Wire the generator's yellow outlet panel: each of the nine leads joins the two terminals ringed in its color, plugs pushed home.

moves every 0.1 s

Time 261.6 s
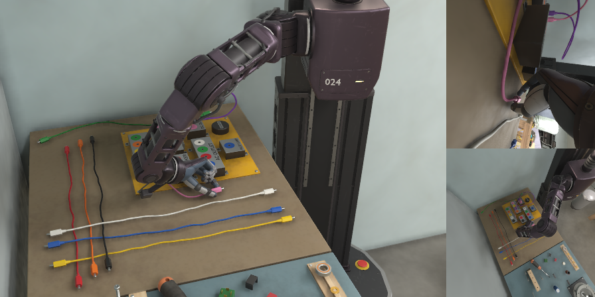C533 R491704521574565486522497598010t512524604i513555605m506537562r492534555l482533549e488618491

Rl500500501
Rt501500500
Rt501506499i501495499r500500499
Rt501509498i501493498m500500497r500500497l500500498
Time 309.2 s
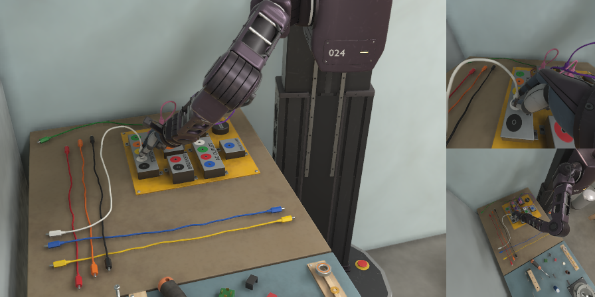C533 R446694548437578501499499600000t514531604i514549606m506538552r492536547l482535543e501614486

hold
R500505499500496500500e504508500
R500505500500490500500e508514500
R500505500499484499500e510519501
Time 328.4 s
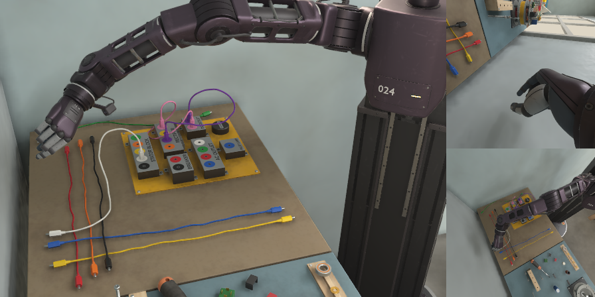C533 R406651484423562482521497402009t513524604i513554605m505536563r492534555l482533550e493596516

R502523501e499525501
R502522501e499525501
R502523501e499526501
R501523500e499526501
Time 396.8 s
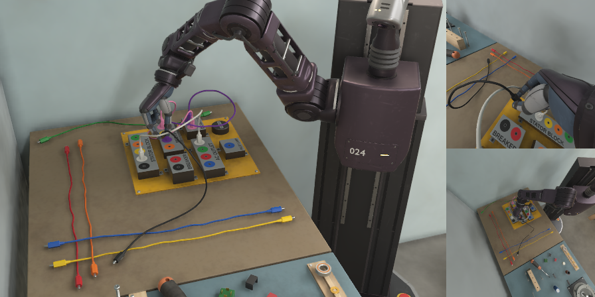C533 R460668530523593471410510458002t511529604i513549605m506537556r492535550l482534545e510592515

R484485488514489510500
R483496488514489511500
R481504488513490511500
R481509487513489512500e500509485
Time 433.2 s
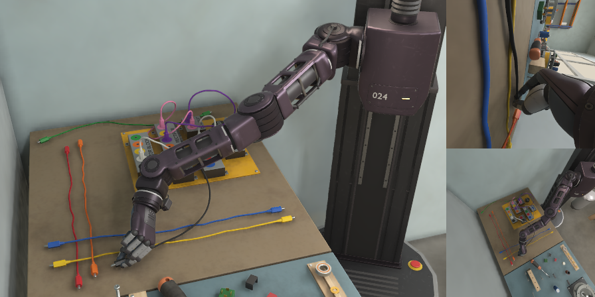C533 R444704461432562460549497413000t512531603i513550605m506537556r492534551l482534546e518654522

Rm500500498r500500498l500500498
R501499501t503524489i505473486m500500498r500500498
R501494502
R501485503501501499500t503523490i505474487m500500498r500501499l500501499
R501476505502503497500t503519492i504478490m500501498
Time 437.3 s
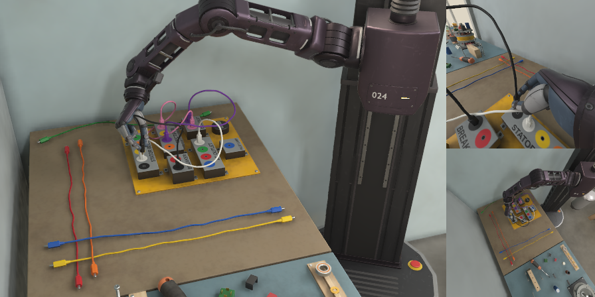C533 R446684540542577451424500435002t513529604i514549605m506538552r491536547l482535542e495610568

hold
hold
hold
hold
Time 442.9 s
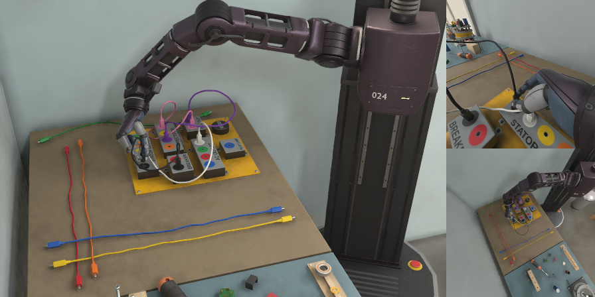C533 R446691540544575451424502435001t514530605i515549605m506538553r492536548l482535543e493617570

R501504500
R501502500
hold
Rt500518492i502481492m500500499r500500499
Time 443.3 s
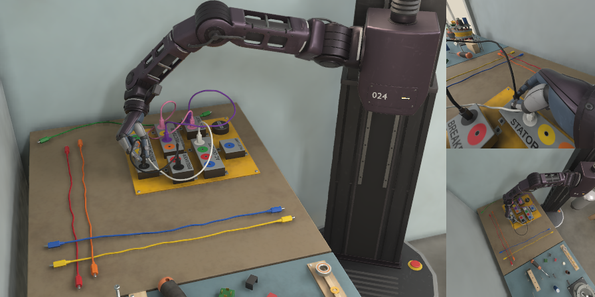C533 R446692540544576451424502435001t514530605i515549605m506538553r492536547l482535543e493617570

Rt501521491i503478490
Rt501524489i503476488
Rt502527487i505473486
Rt502529485i506471484
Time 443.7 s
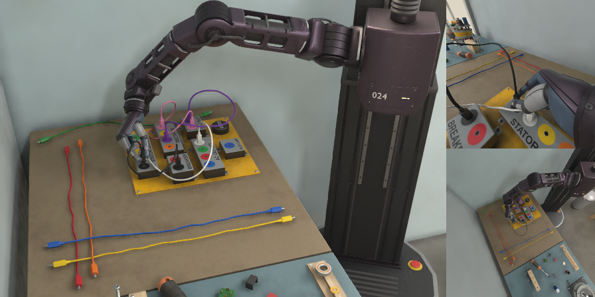C533 R446692540544576452424503435000t515531604i513549605m506538553r492536547l482535543e493617570

Rt502530484i506469482
hold
hold
hold
R501501500t501525488i505474487
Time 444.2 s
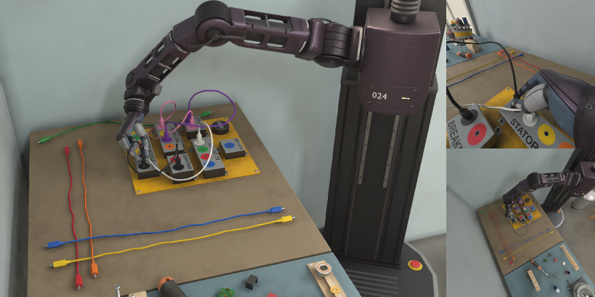C533 R446692540544576451424502435000t515531604i513549605m506538553r492536547l482535543e493617570

R501502501t500517493i503482492
R501503501i503481492
R501504501t501521491i503478490
R501505500t501524489i500475487
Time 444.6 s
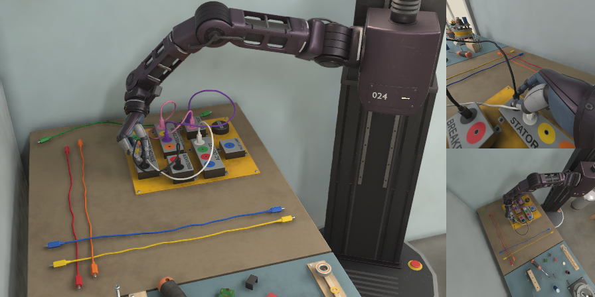C533 R446693541544576451424502435000t514531604i515549606m506538553r492536547l482535543e493618570

R501505501t502527487i502472485
R501504501t502530484i506469482
Rt503533482i507467480
hold
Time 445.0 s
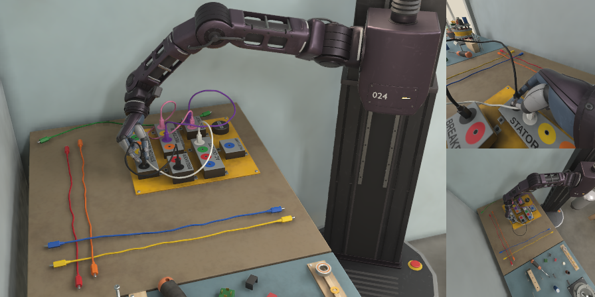C533 R446694540544576451424502435000t516531604i513549605m506538552r492536547l482535543e492619570

hold
hold
hold
hold
hold
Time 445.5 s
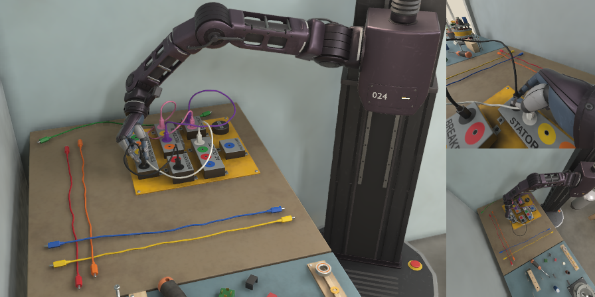C533 R446694540544576451424502435000t517532604i513549605m506538552r492536547l482535543e492619570

R502504501501497500500
R502506501501495500500
R503507502500501500500
R504508502500510499500
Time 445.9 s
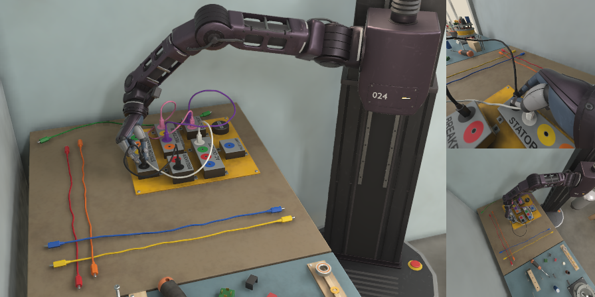C533 R446694540544576451424501434000t519533604i513549606m506538552r492536547l482535543e492620570

R505507503500516499500e503487502
R505507503501515499500e503488502
R505506503501506499500
R504506502501496499500
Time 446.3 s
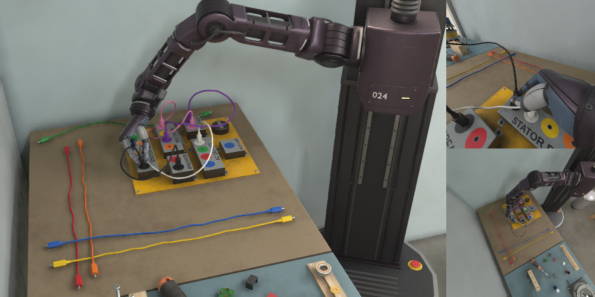C533 R446695540537576446416501445000t520535603i513551606m506538553r492536547l482535543e493615570

R503506501501489499500
R502506502501488499500
R503506502501491499500
hold
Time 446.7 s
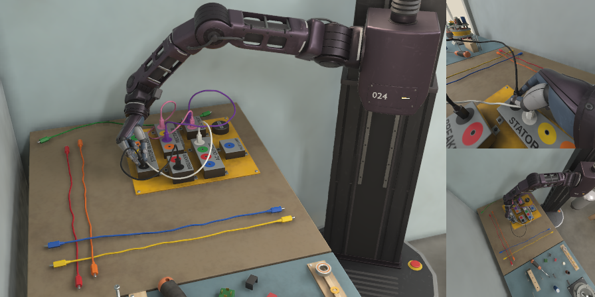C533 R445695540543576451423501436000t521535603i513551606m506538553r492536547l482535543e492619571

hold
hold
R504505502t496523488i506468484
R504504502t495519490i505472487
R505502503t495517492i505475489
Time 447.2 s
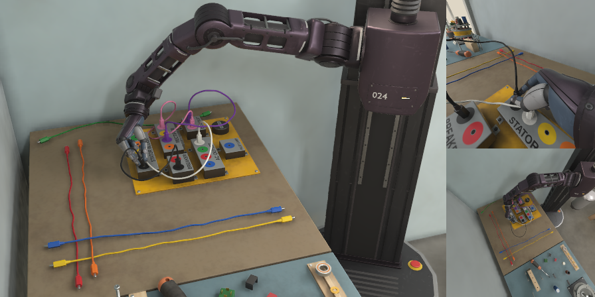C533 R445695540543576451424502435000t520535603i513552606m506538553r492536547l482535543e492619571

R505501503t495515493i504476490
R505500503t495513494i504478491
R504500502t496513495i504479492
Rt496513495
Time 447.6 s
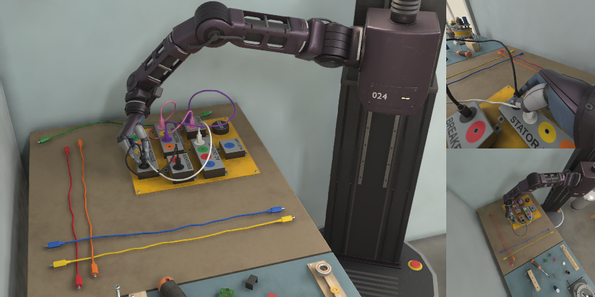C533 R446694541544576451424502435000t517533604i513551606m506538552r492536547l482535543e492618571

Rt497513495i503481493
R502502502
Rt498513495
Ri503482494
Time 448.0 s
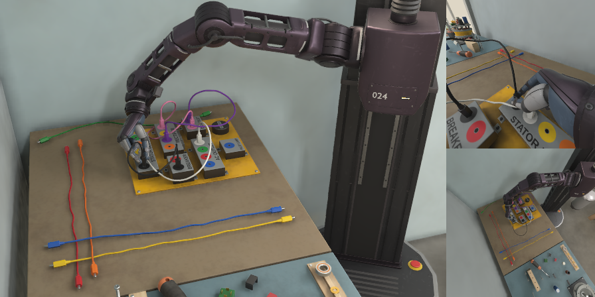C533 R446694541544576451424502435000t516532604i513551606m506538552r492536547l482535543e492618571

hold
R502503502500499500500t499518492i504478491m500500501
R502504501500496500500t501529485i507468482r500500501l500500501
R502505501t502532481i508464478
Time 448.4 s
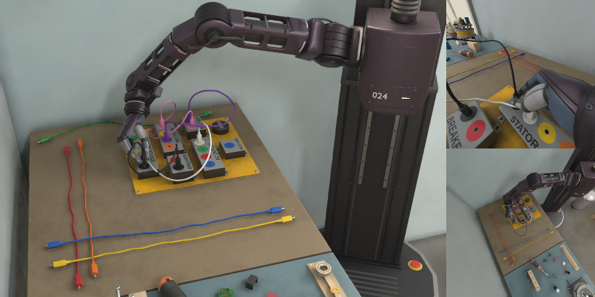C533 R446694541545576452426501433000t516532604i513550606m506538553r492536547l481535543e492619571

R503507502501503500500
R504507503501511499500m500500499r500500499
R505507503501516499500l501500499
R505506504501514499500
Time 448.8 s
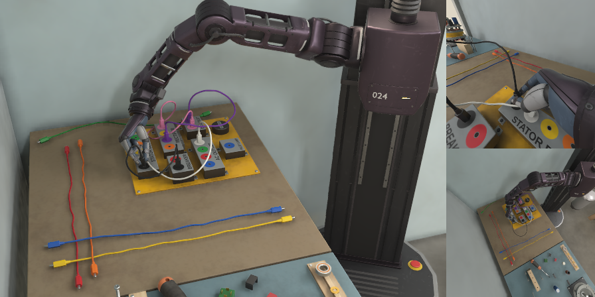C533 R446695541539575447419501442000t518535603i513551606m506538553r492536547l481535543e493616570

R504506503501504499500e500499504
R503506502501494499500
R502506502501488499500
R502506502501488499500
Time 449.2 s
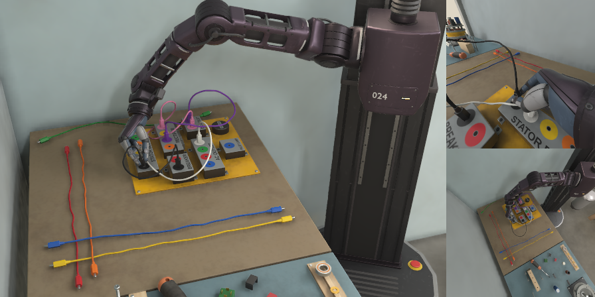C533 R446695541541576449421501438000t519536603i513552606m506538552r492536547l482535542e493617571

hold
R503505503501497499500
hold
hold
R504504503t498525486i507465481
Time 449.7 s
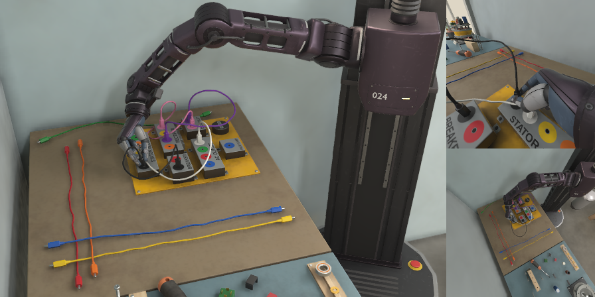C533 R446695541543576451424501435000t519536603i513552606m506538552r492536547l482535542e492619572

R504503503t497521490i506469485
R504502503t497518492i505472488
R504501503t497516493i505474489
R504500503t497515494i504476491
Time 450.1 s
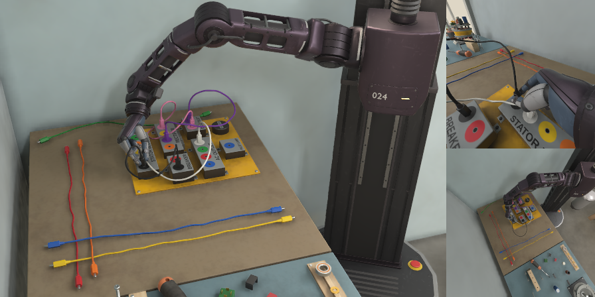C533 R446695541543576451424501435000t518535603i513552607m506538552r492536547l482535542e492618571

Rt497514494i504477491
R503501502t498513495i504478492
Rt498514494i504479492
Rt498513495i503480493
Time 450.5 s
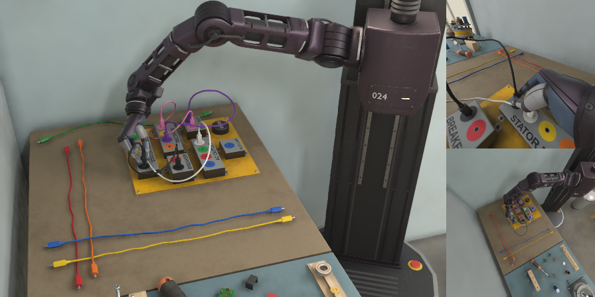C533 R446694541544576451424502435000t516533604i513551606m506538552r492536547l482535542e492618571

hold
hold
R502503502500497500500t500522490i505473488m500500501r500500501l500500501
R502504502500495500500t502532482i508464479
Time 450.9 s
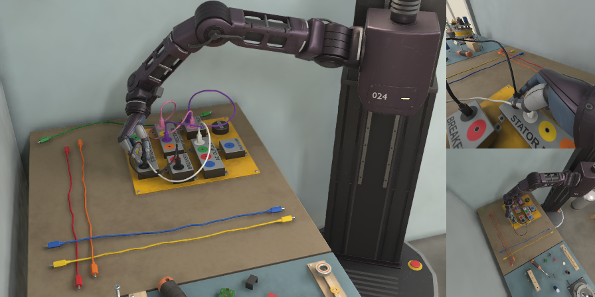C533 R447694541544576452425502434000t515532604i513551606m506538552r492536547l482535543e492618571

R502505502501501499500t502532481i508463478
R503506503501510499500t502532481r499500500
R504506503501515499500l500500499
R505506503501515499500
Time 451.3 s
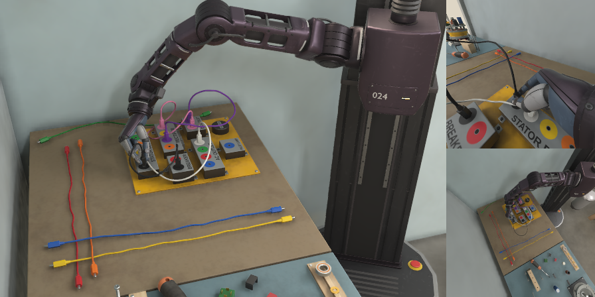C533 R447695541540575448420501441000t516534604i513551606m506538553r491536548l482535543e493616571

R504506503501506499500
R503506502501496499500
R501506502501489499500
R501506502501488499500e495516506
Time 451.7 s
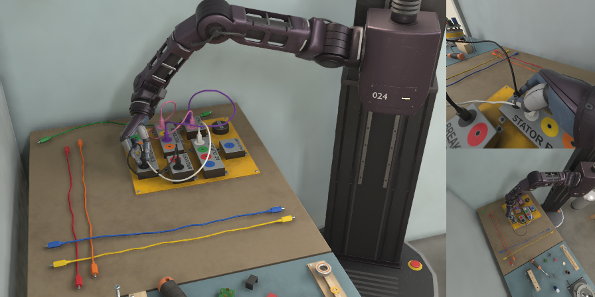C533 R447695541540575448420501441000t516535603i513552607m506538553r491536547l481535543e493617571

R502506502501492500500e496511506
Re498506504
R503505503502499499500
hold
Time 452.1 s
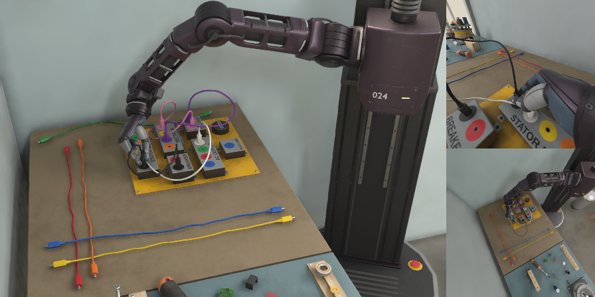C533 R446695541543576451424501435000t517535603i513552607m506538553r491536547l481535543e492619572

hold
hold
R503506503501497499500
R503506503501495499500
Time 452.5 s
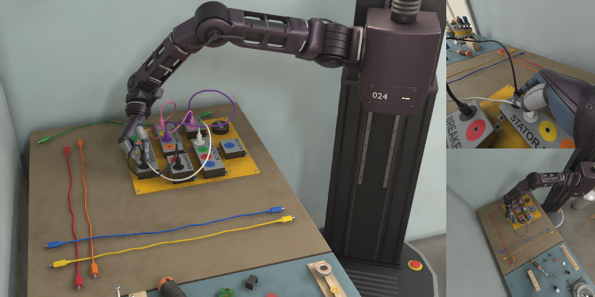C533 R446695541544576452425502434000t517535603i513552607m506538553r491536547l481535543e492619572

R504506503501501499500
R504506504501510499500
R505506504501516500500
R506506504501515499500
